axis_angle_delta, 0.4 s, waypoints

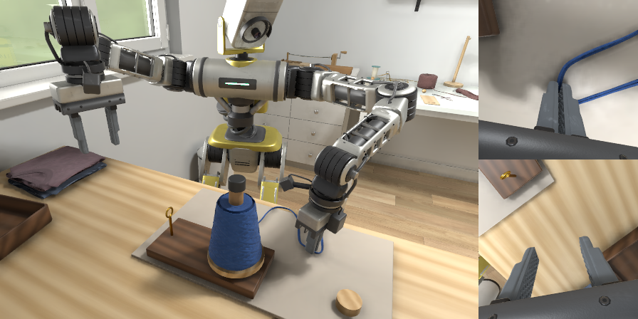R 540 -200 249, 0 0 -100, 81 -59 0, 50. L 507 240 26, -5 -7 -100, -82 58 0, 3. Base. Camera 1030 158 495, -88 -14 -46, -17 99 2

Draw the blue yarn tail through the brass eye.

right position: 0.0 0.0 0.0
left position: 3.8 -0.2 0.2; rotation: -0.01 0.01 -1.00 16.8; gripper: 0.0
base: 0.0 0.0 0.0
